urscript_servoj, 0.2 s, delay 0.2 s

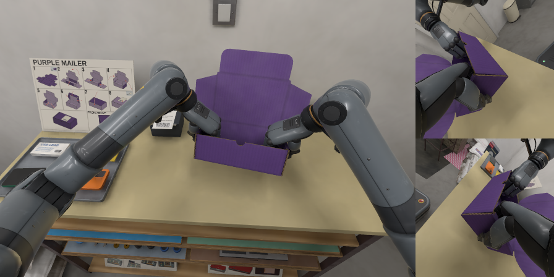R joints 31 35 -18 116 68 -97 -36, 529 -125 1007, 12 -12 -98, 8 99 -11, 3, tips 17 33 123, 24 53 125, 6 53 124, -13 52 121. L joints 41 38 -27 108 76 -91 -43, 550 91 1006, 15 10 -98, 10 99 11, 4, tips 17 -33 123, 24 -53 124, 6 -54 125, -13 -53 122. Torso joints 685. Base. Camera 132 12 1443, 70 11 -70, 15 -99 0
servoj([0.5463, 0.6150, -0.3138, 2.0269, 1.1785, -1.6853, -0.6313]) # right
rq_move(246) # right
set_thumb([0.017, 0.033, 0.123]) # right
set_index([0.024, 0.053, 0.125]) # right
set_middle([0.006, 0.053, 0.124]) # right
set_ring([-0.013, 0.052, 0.121]) # right
servoj([0.7091, 0.6706, -0.4698, 1.8918, 1.3239, -1.5839, -0.7572]) # left
rq_move(245) # left
set_thumb([0.017, -0.033, 0.123]) # left
set_index([0.024, -0.053, 0.124]) # left
set_middle([0.006, -0.054, 0.125]) # left
set_ring([-0.013, -0.053, 0.122]) # left
set_torso([0.685])
set_base([0.000, 0.000, 0.0000])

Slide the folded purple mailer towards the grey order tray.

servoj([0.5531, 0.6144, -0.3210, 2.0251, 1.1727, -1.6889, -0.6274]) # right
rq_move(255) # right
set_thumb([0.023, 0.066, 0.107]) # right
set_index([0.023, 0.039, 0.118]) # right
set_middle([0.006, 0.041, 0.117]) # right
set_ring([-0.012, 0.045, 0.117]) # right
servoj([0.7050, 0.6747, -0.4660, 1.8969, 1.3230, -1.5847, -0.7533]) # left
rq_move(255) # left
set_thumb([0.023, -0.064, 0.109]) # left
set_index([0.022, -0.034, 0.114]) # left
set_middle([0.006, -0.048, 0.122]) # left
set_ring([-0.013, -0.045, 0.118]) # left
set_base([-0.002, 0.000, -0.1108])
